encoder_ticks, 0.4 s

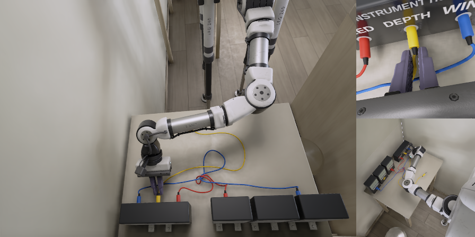R joints 3 74 86 80 149 85 -83, 814 -411 46, 67 -1 -74, -2 -100 0, 10. Torso joints 688. Base. Camera 949 -243 782, -49 -10 -87, 4 99 -14
2086,2886,3032,2958,3739,3012,1101,10,688,0,0,2048

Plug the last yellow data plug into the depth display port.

1963,2905,3032,3198,3697,3048,1159,30,688,0,0,2048
